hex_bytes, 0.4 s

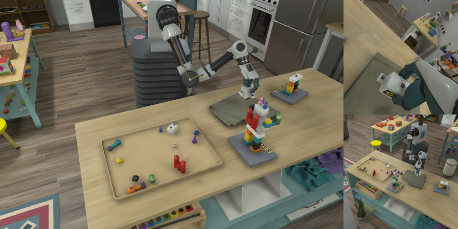R 417 693 1112, 1 100 1, 50 0 -87, 38, tips 15 20 124, 24 73 125, 6 73 125, -10 42 56, -22 42 51. Base. Camera 833, 0 62 79, 100 1 0

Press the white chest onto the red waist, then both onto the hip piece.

8027FD7FE7FF7FD800C2C800800800800800800800800800800800800800800800AB49569CB
